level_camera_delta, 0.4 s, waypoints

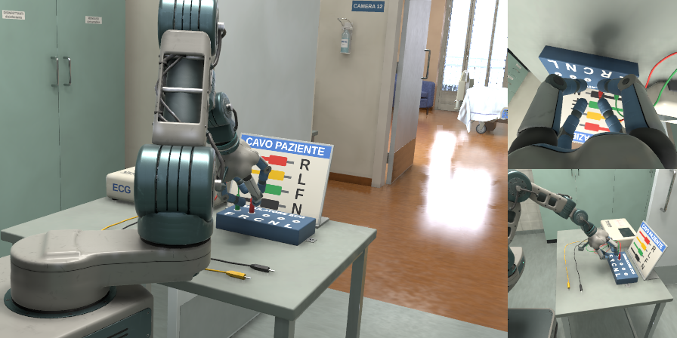R 9 366 1344, 34 80 49, -50 -29 82, 34, tips 0 -26 158, 25 0 157, 0 27 157, -26 0 157. Camera 1270, 1 22 98, 100 -5 0

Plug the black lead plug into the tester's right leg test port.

R504491448470478461494t500503500i497500499m500495499r504500499
